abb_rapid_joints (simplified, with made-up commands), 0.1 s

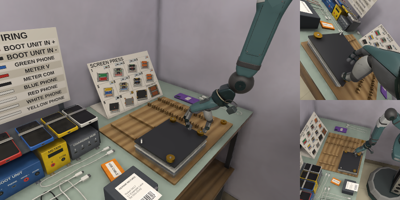R joints -24 37 135 -29 -1, 449 193 118, 1 -1 -100, 91 42 0, 40, tips 15 19 124, 24 74 125, 7 75 125. Torso joints 742. Base. Camera 82 735 563, 68 -57 -46, -63 -77 1
MoveAbsJ [-24.5,37.4,134.9,-29.4,-0.7], v10, fine, tool0;
g_MoveTo 40.3;
Set_thumb [14.7,19.1,124.0];
Set_index [23.7,74.0,125.3];
Set_middle [6.9,74.7,124.9];
Set_torso [742.4];
Set_base [0.0,0.0,0.0];

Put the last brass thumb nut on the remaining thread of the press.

MoveAbsJ [-14.7,38.3,137.5,-32.9,-1.5], v400, fine, tool0;
g_MoveTo 40.4;
Set_thumb [14.7,18.5,124.0];
Set_index [24.1,74.6,125.3];
